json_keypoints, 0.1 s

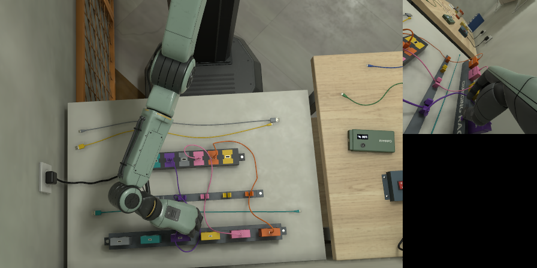R 680 -90 929, 25 11 -96, 24 95 17, 10, tips 19 36 148, 21 77 150, 8 53 89, -13 48 79. Base. Camera 686 -52 2269, -20 1 -98, 5 100 0
{"arm": {"points": [649.9, -103.2, 1044.4, 676.1, -103.9, 926.4, 683.3, -75.6, 931.6], "thumb": [18.9, 36.0, 148.2], "index": [21.2, 76.9, 149.6], "middle": [8.3, 52.6, 89.5], "ring": [-13.3, 48.1, 79.2]}, "base": [0.0, 0.0, 0.000]}

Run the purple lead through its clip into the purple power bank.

{"arm": {"points": [648.0, -102.2, 1045.3, 674.2, -102.7, 927.3, 681.4, -74.7, 932.4], "thumb": [18.9, 36.4, 148.3], "index": [21.1, 76.8, 149.6], "middle": [8.3, 52.7, 89.6], "ring": [-13.3, 48.1, 78.4]}, "base": [0.1, 0.0, 0.000]}
